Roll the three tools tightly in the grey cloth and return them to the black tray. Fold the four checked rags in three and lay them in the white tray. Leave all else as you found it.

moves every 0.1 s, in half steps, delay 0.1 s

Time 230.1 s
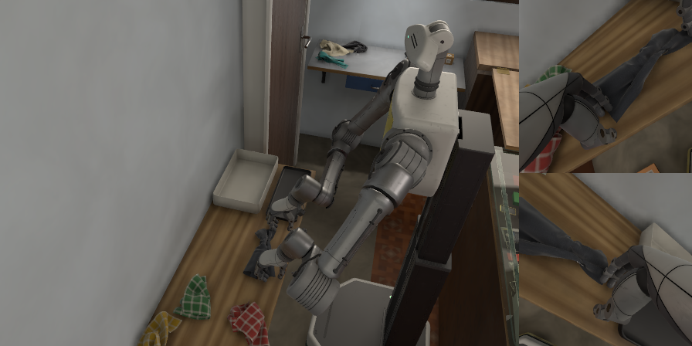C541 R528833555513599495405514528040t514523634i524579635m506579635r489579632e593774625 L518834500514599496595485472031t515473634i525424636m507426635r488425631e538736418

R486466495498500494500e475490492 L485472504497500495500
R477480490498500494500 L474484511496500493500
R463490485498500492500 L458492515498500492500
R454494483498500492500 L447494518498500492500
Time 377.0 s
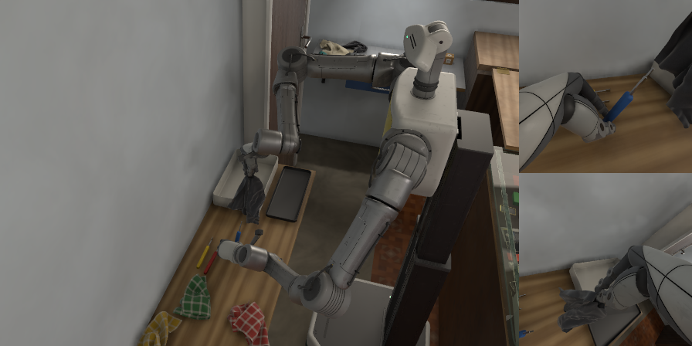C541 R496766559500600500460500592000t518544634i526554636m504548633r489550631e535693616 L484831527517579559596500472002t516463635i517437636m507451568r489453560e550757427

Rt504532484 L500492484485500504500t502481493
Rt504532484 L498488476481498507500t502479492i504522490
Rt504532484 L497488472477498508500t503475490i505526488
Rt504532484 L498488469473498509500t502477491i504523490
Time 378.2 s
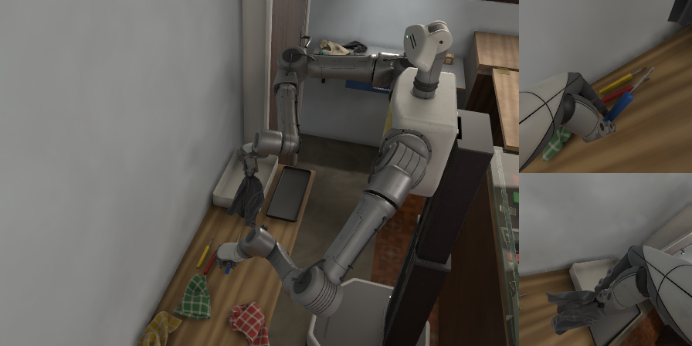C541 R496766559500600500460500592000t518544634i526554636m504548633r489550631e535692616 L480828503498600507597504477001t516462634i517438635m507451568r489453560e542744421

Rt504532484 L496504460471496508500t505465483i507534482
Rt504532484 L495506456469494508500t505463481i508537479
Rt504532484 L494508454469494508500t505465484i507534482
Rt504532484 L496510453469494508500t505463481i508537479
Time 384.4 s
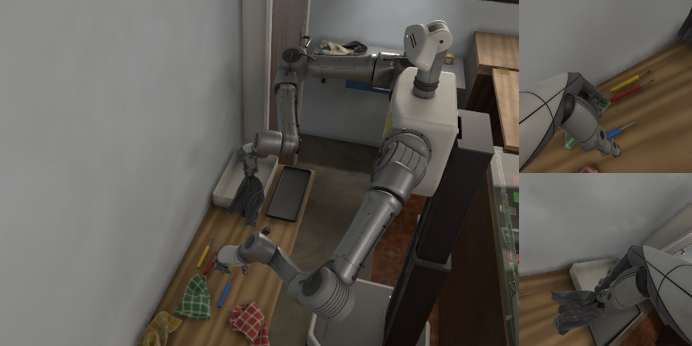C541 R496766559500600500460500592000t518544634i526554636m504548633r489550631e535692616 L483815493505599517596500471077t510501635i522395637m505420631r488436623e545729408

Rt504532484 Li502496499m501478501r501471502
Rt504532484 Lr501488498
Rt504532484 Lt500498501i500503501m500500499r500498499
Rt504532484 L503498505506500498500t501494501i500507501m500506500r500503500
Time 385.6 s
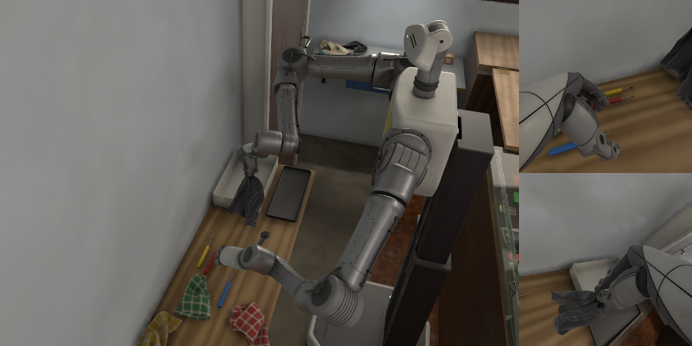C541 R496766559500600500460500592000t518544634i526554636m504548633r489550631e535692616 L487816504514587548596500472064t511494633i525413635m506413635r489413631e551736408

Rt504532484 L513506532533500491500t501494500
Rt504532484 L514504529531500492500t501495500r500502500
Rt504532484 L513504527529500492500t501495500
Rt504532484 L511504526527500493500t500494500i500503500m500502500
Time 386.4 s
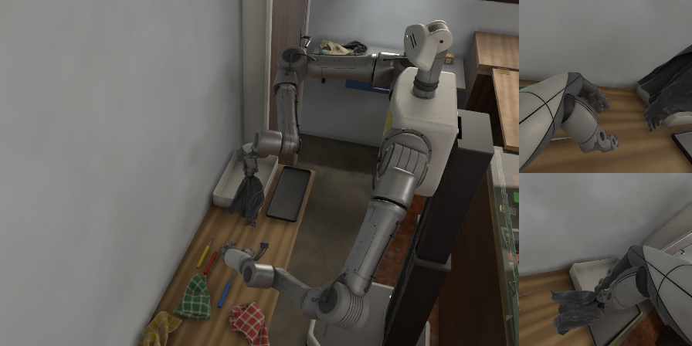C541 R496766559500600500460500592000t518544634i526554636m504548633r489550631e535692616 L491818516523559577596500472051t513483634i525417635m506416635r489415631e558749413

Rt504532484 L503498503
Rt504532484
Rt504532484
Rt504532484
R505498503500496500500t504532484
R507498502500490500500t504532484e501486504
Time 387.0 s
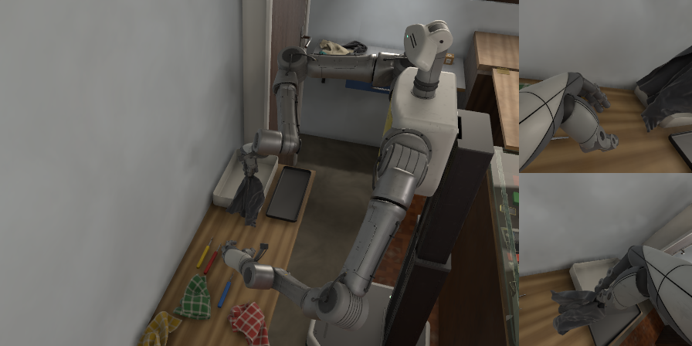C541 R496766559500600500460500591000t518544634i526554636m504548633r489550631e535692616 L491818516523558578596500472050t513483634i525416635m506416635r489415631e558750414

R509496502500484500500t504532484e499466502 Le497502503
R511496501500480500500t504532484e497466505
R513496503500478500500t504532484
R513492503500476500500t504532484
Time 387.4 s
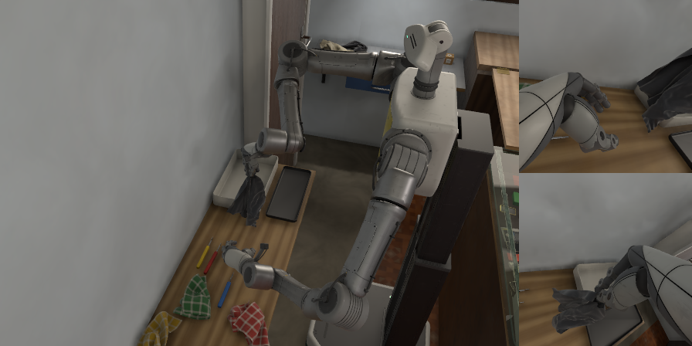C541 R498766559500600500448500585000t518544634i526554636m504548633r489550631e535687616 L491818516523558578596500472050t513483634i525416635m506416635r489415631e558750414

R515494502498474501500t504532484
R514494505498472501500t504532484
R516496504500470500500t504532484
R515496502500470500500t504532484
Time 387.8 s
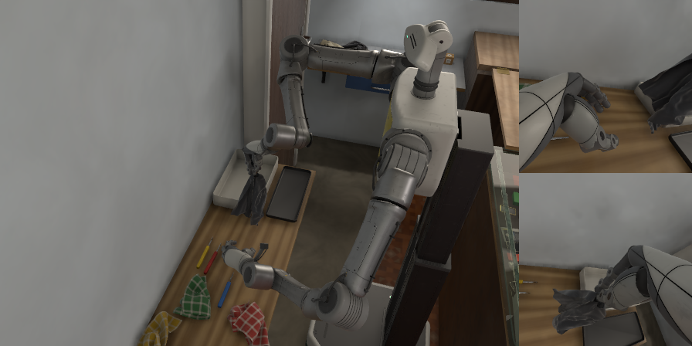C541 R500765559500600500432500573000t518545634i526555636m504548633r489550631e536685621 L491818516523558578596500472050t513483634i525416635m506416635r489415631e558750414

R515496500500470500500t504532484
R515496502500470500500t504531484
R516496504498470501500t504531484e512504530
R515496502498472501500t504531484
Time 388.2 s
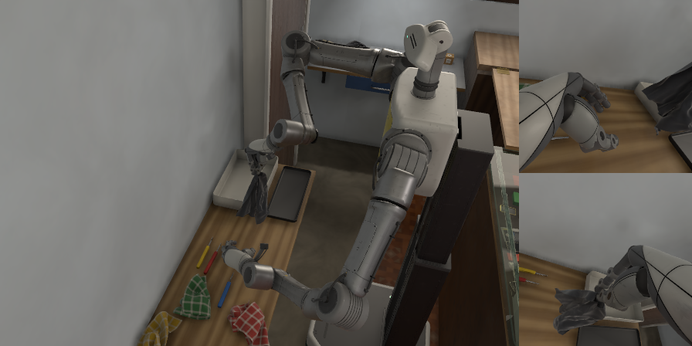C541 R503765559500600501417499555000t518545634i526555636m504548633r489550631e538683626 L491818516523558578596500472050t513483634i525416635m506416635r489415631e558750414

R513496503498474499500t504531484
R511494503500476500500t504531484
R511496503500478500500t504531484
R511498501500482500500t504531484
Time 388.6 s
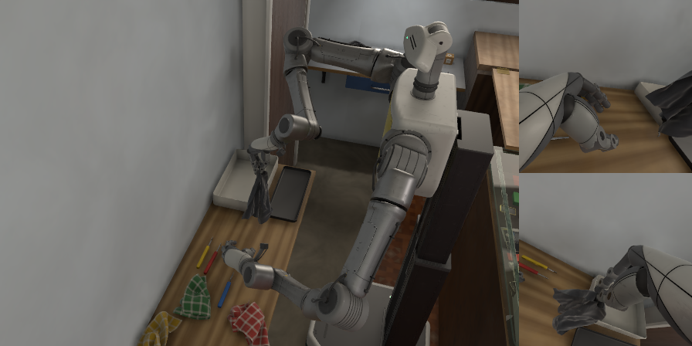C541 R505764559500600500407500538000t518545634i526555636m504548633r489550631e540683632 L491818516523558578596500472050t513483634i525416635m506416635r489415631e558750413

R509498502498486501500t504531484
R507498502498490501500t504531484
Rt504531484
R505498503500498500500t504531484
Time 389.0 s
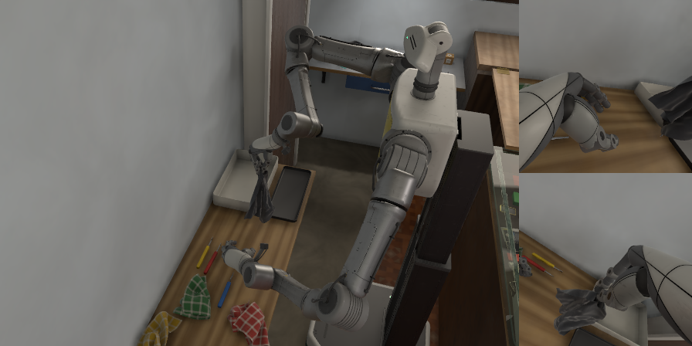C541 R506764559500600500404500529000t518545634i526555636m504548633r489550631e542682635 L491818516523558578596500472050t513483634i525416635m506416635r489415631e558750414

Rt504531484
R502498501t504531484
Rt504531484
Rt504531484
Rt504531484
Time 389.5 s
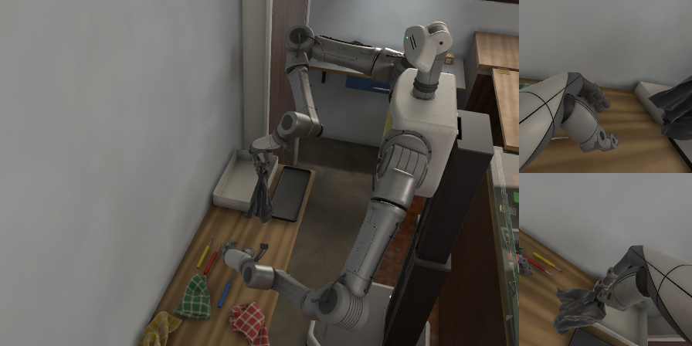C541 R507764559500600500404500528000t518545634i526555636m504548633r489550631e542682636 L491818516523558578596500472050t513483634i525416635m506416635r489415631e558750414

Rt504531484
Rt504531484
Rt504531484
Rt504531484
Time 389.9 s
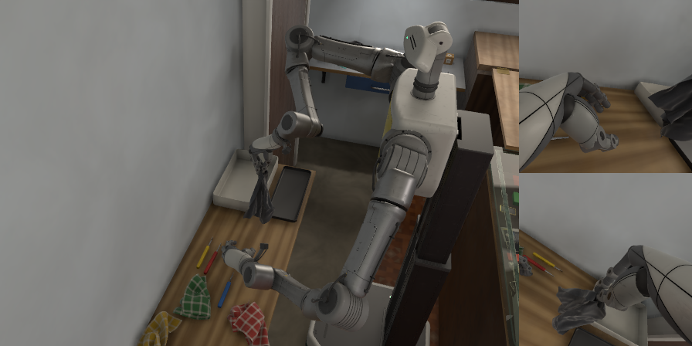C541 R507764559500600500404500528000t518545634i526555636m504548633r489550631e542682636 L491818516523558578596500472050t513483634i525416635m506416635r489415631e558750414

Rt504531484
Rt504531484 L501496504502502499500t501497500i500502500m500502500r500503500
Rt504531484 L493488512506510498500t501495500i500504500m500505500r500505500
Rt504531484 L487480520510518497500t501495500i500504500r500505500
Rt504531484 L482476525513524494500t501495500i500504500m500505500r500505500
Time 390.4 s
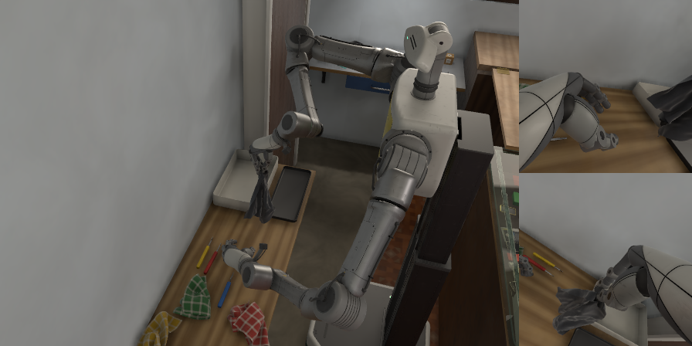C541 R507764559500600500404500528000t518545634i526555636m504548633r489550631e542682635 L491817517526556579595500469045t514480634i525418635m506418635r489418631e555749414

Rt504531484 L480474528513528493500t500498499i501500500m500501500r500503500
Rt504531484 L479470530514530492500t501489498i500505500m500503500
Rt504531484 L482468534514530492500t500499500i500501500m500501500
Rt504531484 L484470535513530493500t500497500i500502500
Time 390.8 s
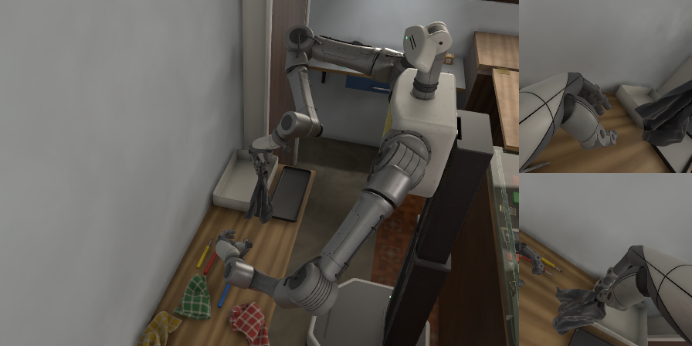C541 R506764559500600500404500528000t518545634i526555636m504548633r489550631e542682635 L487812523544545577587500451036t515474634i525422635m506422635r489423631e537740422

Rt504531484 L487472537512530491500t499504501
Rt504531484 L489474536510526491500
Rt504531484 L491478536506520492500
Rt504531484 L498486533505514495500
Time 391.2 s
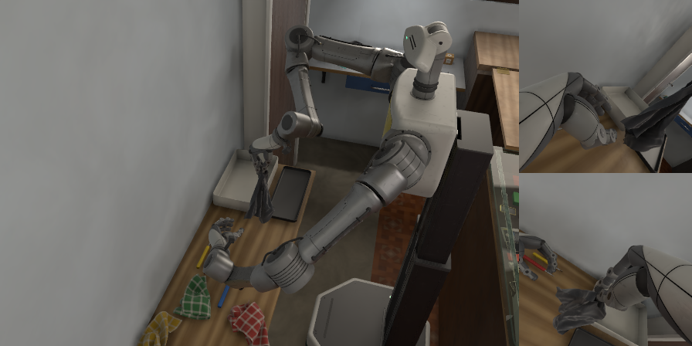C541 R507764559500600500404500528000t518545634i526555636m504548633r489550631e542682635 L484805531563535570574500433034t515474634i525424635m506423635r489423631e524737435

Rt504531484 L506490531503510497500
Rt504531484 L512496528
Rt504531484 L518502528
Rt504531484 L526508526
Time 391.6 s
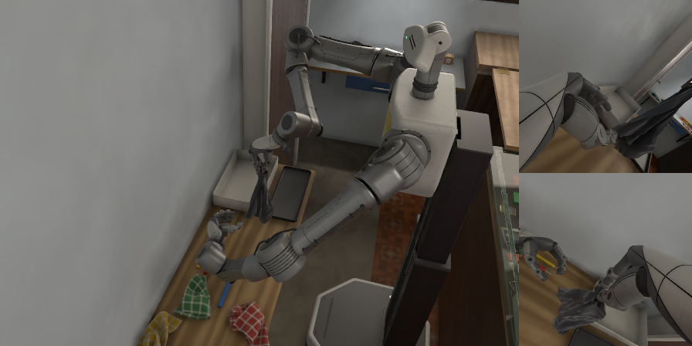C541 R507764559500600500404500528000t518545634i526555636m504548633r489550631e542682635 L485803537569531565569500427035t514475634i525424635m506423635r489423631e520737442

Rt504531484 L529510525
Rt504531484 L529510525
Rt504531484 L528510521
Rt504531484 L525508516
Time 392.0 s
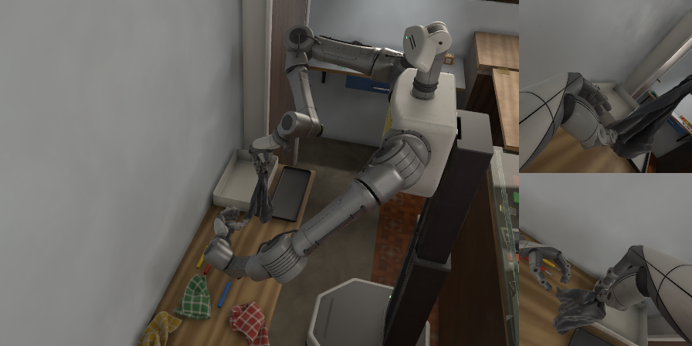C541 R507764559500600500404500528000t518545634i526555636m504548633r489550631e542682635 L490806543569531565569500428035t514475634i525424635m506423635r489423631e522740443

Rt504531484 L518506512
Rt504531484
Rt504531484
Rt504531484
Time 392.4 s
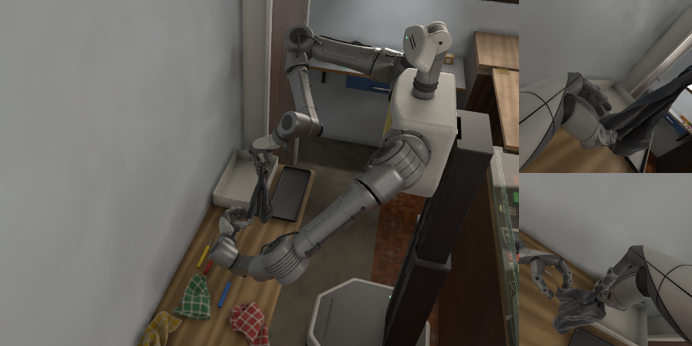C541 R507764559500600500404500528000t518545634i526555636m504548633r489550631e542682635 L494808545569531565569500428035t514475634i525424635m506423635r489423631e523742443

Rt504531484
Rt504531484
Rt504531484
Rt504531484 L501498504
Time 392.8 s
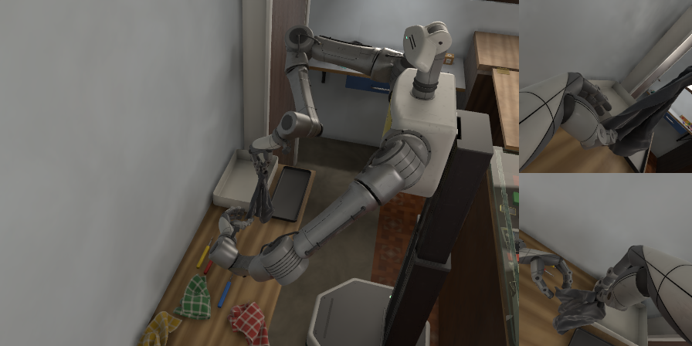C541 R507764559500600500404500528000t518545634i526555636m504548633r489550631e542682635 L493808545569531566569500428035t514475634i525424635m506423635r489423631e523742443

Rt504531484 L498498507
Rt504531484 L496498507
Rt504531484
Rt504531484 L503498503
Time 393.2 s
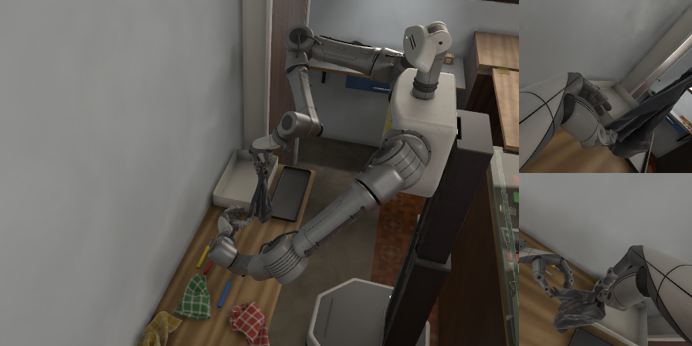C541 R507764559500600500404500528000t518545634i526555636m504548633r489550631e542682635 L492808546569531566569500428035t514475634i525424635m506423635r489423631e522742444

Rt504531484
Rt504531484
Rt504531484
Rt504531484 Lt500499500m500501500r500501500
Rt504531484 Lt501495500i500504500m500504500r500505500
Rt504531484 Lm500505500r500505500
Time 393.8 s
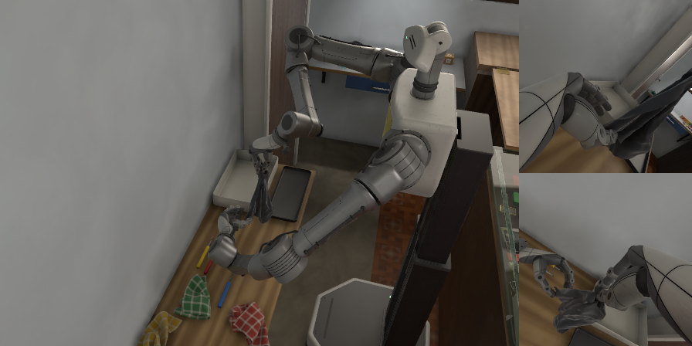C541 R507764559500600500404500528000t518545634i526555636m504548633r489550631e542682635 L493808546569531566569500428034t514474634i525424635m506424635r489424631e522742444

Rt504531484 Lt501495500i500504500m500505500r500505500
Rt504531484 Lt501496500i500504500m500505500r500505500
Rt504531484 Lt501496500i500504500m500505500r500505500
Rt504531484 Lt501496500i500504500m500505500r500505500
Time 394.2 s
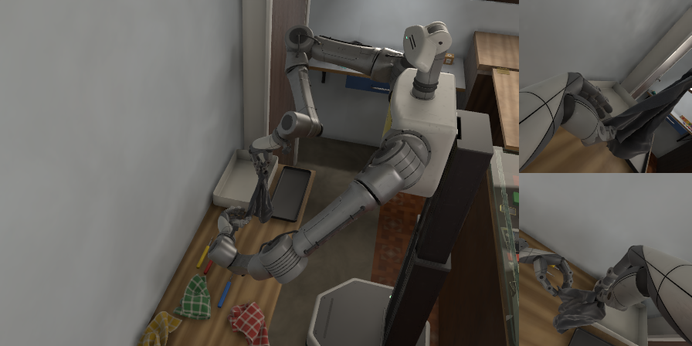C541 R507764559500600500404500528000t518545634i526555636m504548633r489550631e542682635 L493808546569531566569500428021t516468634i525430635m506431635r489431632e522742444

Rt504531484 Lt501496500i500504500m500505500r500505500
Rt504531484 Lt501496500i500504500m500505500r500505500
Rt504531484 Lt501496500i500504500m500505500r500506500
Rt504531484 Lt501496500i500504500m500505500r500506500
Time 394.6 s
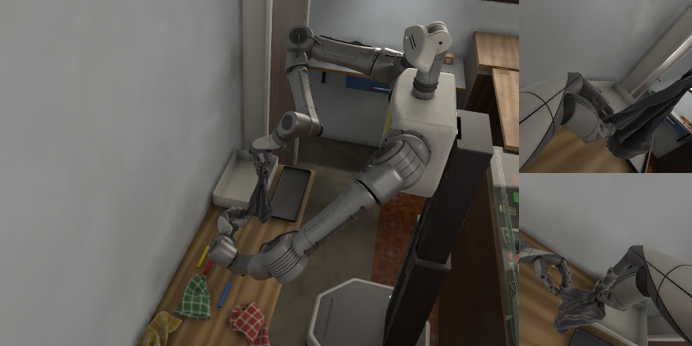C541 R507764559500600500404500528000t518545634i526555636m504548633r489550631e542682635 L493808546569531566569500428011t516463634i525435635m506437635r489437632e522742444

Rt504531484 Lt501496500i500505500m500505500r500506500
Rt504531484 Lt501496500i500505500m500505500r500506500
Rt504531484 Lt501496500i500505500m500505500r500506500
Rt504531484 Lt501496500i500505500m500505500r500505500
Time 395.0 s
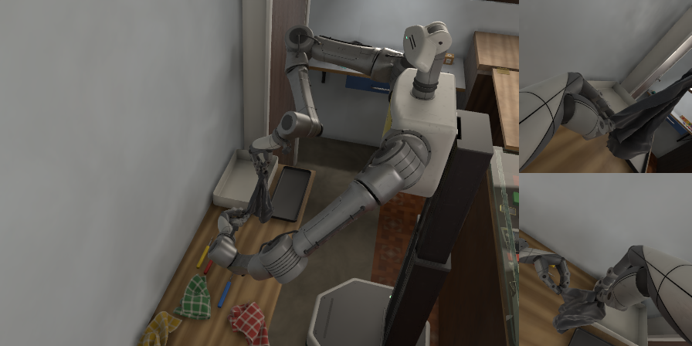C541 R507764559500600500404500528000t518545634i526555636m504548633r489550631e542682635 L493808546569531566569500428000t517458634i525441635m506443635r489445632e522742444

Rt504531484 Lt501496500i500505500m500505500
Rt504531484 Lt501495500i500506499
Rt504531484 Lt501494500i499506499
Rt504531484 Lt501493498i499504499m500504498
